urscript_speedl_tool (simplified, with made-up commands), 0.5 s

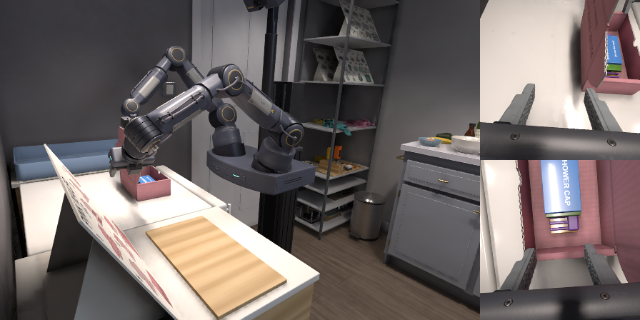R -397 344 1131, 20 94 -28, -81 0 -59, 60. L -333 283 829, -47 64 61, 81 3 59, 62. Base. Camera 1271, 1 27 96, 100 -5 0

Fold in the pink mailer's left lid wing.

right: speedl(in_tool([0.000, 0.000, 0.000, 0.00, 0.00, 0.00]), a=5)
right: rq_move(116)
left: speedl(in_tool([0.002, -0.001, 0.004, 0.00, 0.00, 0.00]), a=5)
left: rq_move(112)
set_base([0.000, 0.000, 0.000])
